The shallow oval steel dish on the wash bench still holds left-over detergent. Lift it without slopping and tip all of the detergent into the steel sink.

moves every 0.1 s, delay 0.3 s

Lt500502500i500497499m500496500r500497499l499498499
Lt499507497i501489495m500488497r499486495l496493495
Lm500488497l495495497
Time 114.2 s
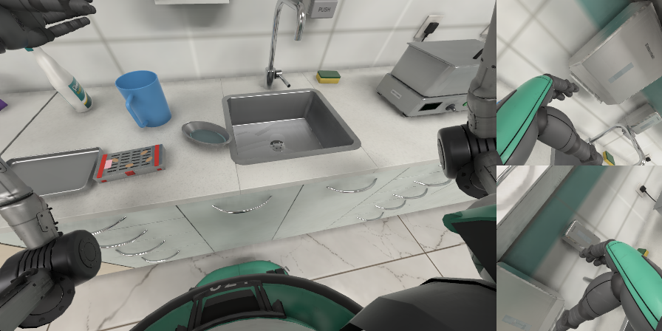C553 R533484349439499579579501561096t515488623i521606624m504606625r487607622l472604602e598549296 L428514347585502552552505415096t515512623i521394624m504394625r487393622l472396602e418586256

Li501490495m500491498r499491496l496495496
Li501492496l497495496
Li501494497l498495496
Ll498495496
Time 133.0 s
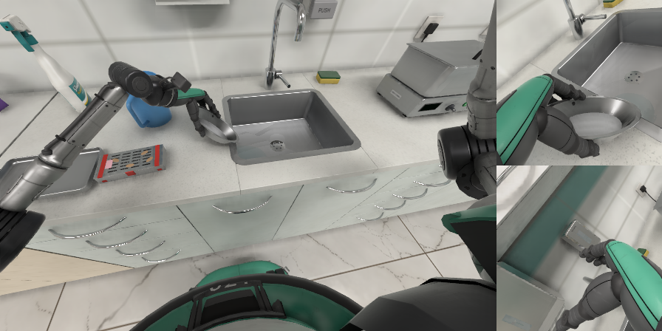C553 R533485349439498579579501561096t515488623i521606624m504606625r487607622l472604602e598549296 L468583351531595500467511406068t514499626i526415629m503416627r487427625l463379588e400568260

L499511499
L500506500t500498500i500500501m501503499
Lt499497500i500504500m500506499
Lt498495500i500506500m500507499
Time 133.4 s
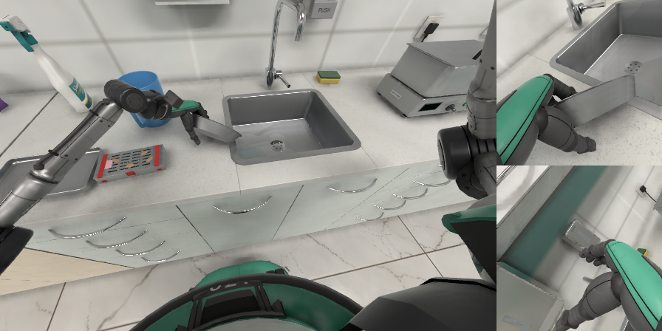C553 R533485349439499580580501561096t515488623i521606624m504606625r487607622l472604602e598549296 L465590349531595499467510406054t512491626i525423630m504421626r488434623l463379588e399570257

Lt497493499m500507498
Lt499502500i496495499m500494500r500494499
Lt499516499i496490500m500487503r501493499
Li496493500m500487502r501487502
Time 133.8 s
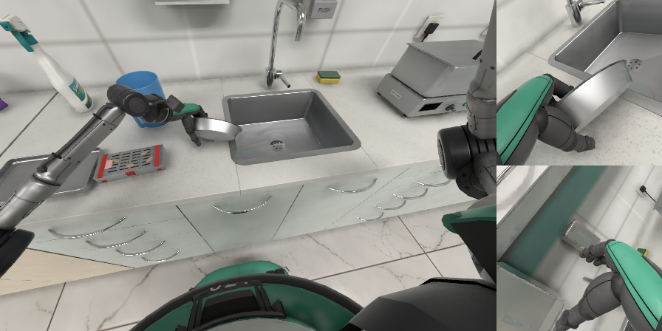C553 R533485349439499580580501561096t515488623i521606624m504606625r487607622l472604602e598549296 L465591349531595499467510406047t511488626i525426630m504427625r488435623l463379588e399570257

Lt499516497i499494499m500487501r500487502
Lt500510497i500493499m500487500r499487501
Lt500508498i500490499m500487500r499487500
Lt500508498i500486498m500487499r499487499
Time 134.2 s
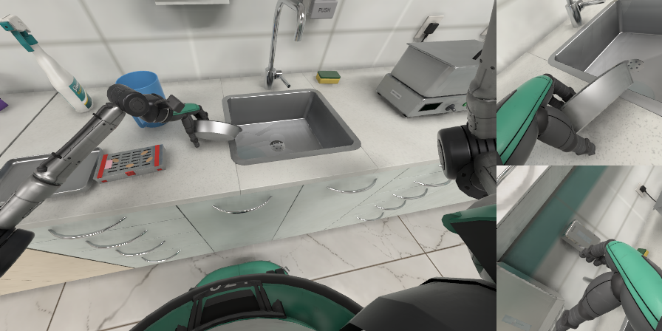C553 R533485349439499580580501561096t515488623i521606624m504606625r487607622l472604602e598549296 L465591349531595499467510406071t509503625i521420629m504413627r489421625l463379588e399570257

Lt499508497i501487497m500486498r500487499
Li501489498m500486498r500487498
Li501487496m500487497r499487497
Li501487496m500490498r499487496
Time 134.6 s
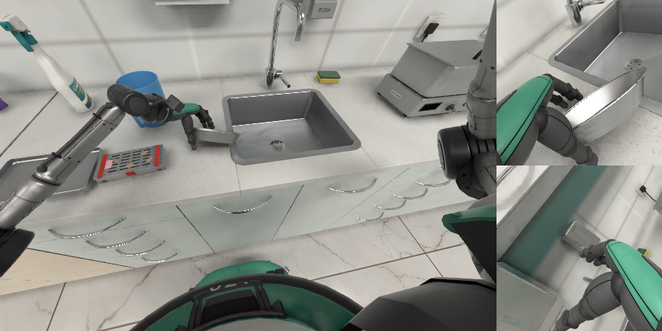C553 R533485349439499580580501561096t515488623i521606624m504606625r487607622l472604602e598549296 L465591349531595499467510406096t508513622i521406627m504396626r487405624l463379588e399570257

Lt500501500i501488495m500493498r499487496
Lt500501500i501488495r499488495
Lt500501500i500494497r499491496
L500495500
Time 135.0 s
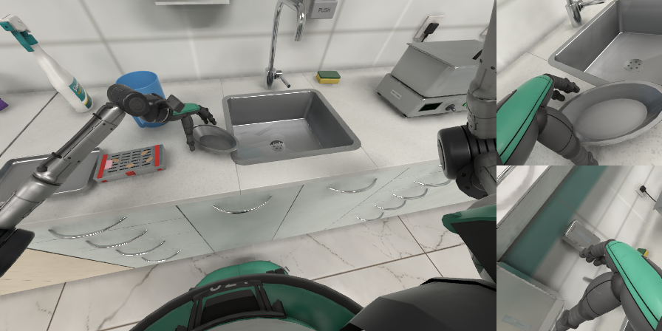C553 R533485349439499580580501561096t515488623i521606624m504606625r487607622l472604602e598549296 L465591349531595499467510406096t508516620i522391623m504382623r487390621l463379588e399570257

L500488499i500495497r500498499
L500474497
L499462494
L498452487
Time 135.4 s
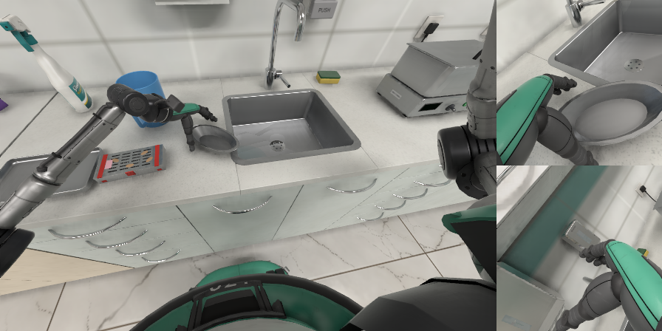C553 R533485349439499580580501561096t515488623i521606624m504606625r487607622l472604602e598549296 L465590349531595499467510406096t508517620i522385620m504380623r486380616l463379588e399569258

L497449479i500496498
L495452473
L495460468
L496473471
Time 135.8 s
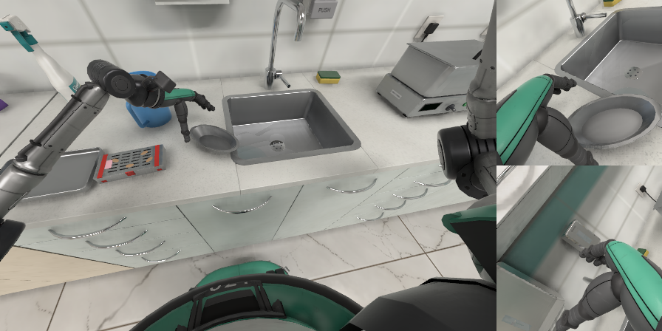C553 R533485349439499580580501561096t515488623i521606624m504606625r487607622l472604602e598549296 L465574345531595500467510406096t508518620i522384619m504380623r486379616l463379588e396564259

L497483479
L498492488
hold
hold
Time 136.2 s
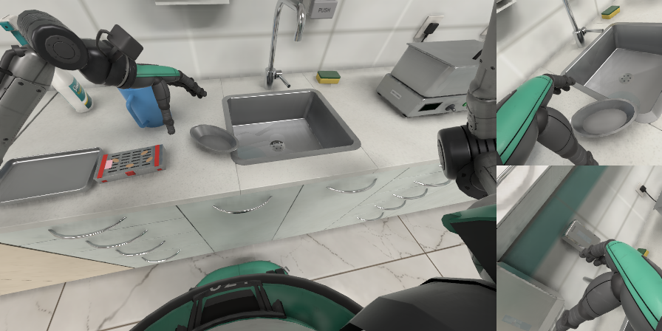C553 R533485349439498579579501561096t515488623i521606624m504606625r487607622l472604602e598549296 L463560334531595500467511406096t508518620i523380618m504380623r486379616l463379588e392560256

hold
hold
hold
hold
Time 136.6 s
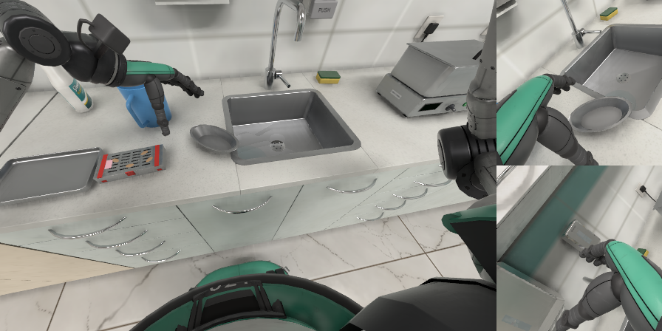C553 R533485349439499580580501561096t515488623i521606624m504606625r487607622l472604602e598549296 L463559332531595499467510406096t508518620i523380618m504380623r486379616l463379588e391560255

hold
hold
hold
hold
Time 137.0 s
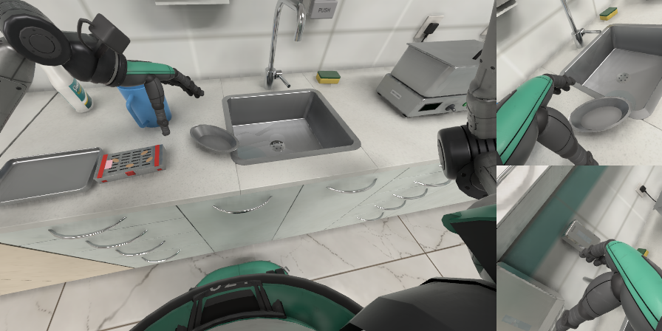C553 R533485349439499580580501561096t515488623i521606624m504606625r487607622l472604602e598549296 L463559332531595499467510406096t508518620i523380618m504380623r486379616l463379588e391560255

hold
hold
hold
hold
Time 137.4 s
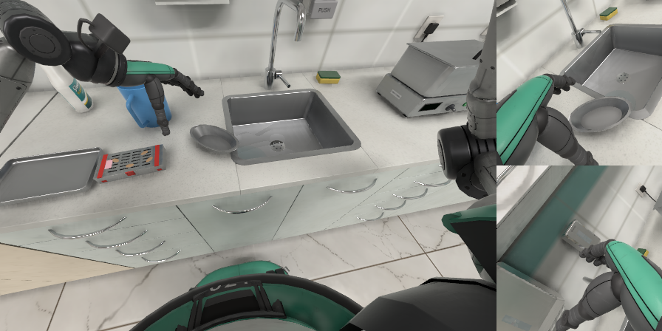C553 R533485349439499580580501561096t515488623i521606624m504606625r487607622l472604602e598549296 L463559332531595499467510406096t508518620i523380618m504380623r486379616l463379588e391560255

hold
hold
hold
hold
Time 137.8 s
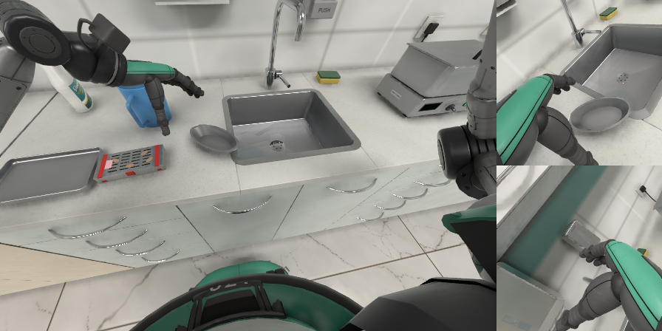C553 R533485349439499580580501561096t515488623i521606624m504606625r487607622l472604602e598549296 L463559332531595499467510406096t508518620i523380618m504380623r486379616l463379588e391560255

done
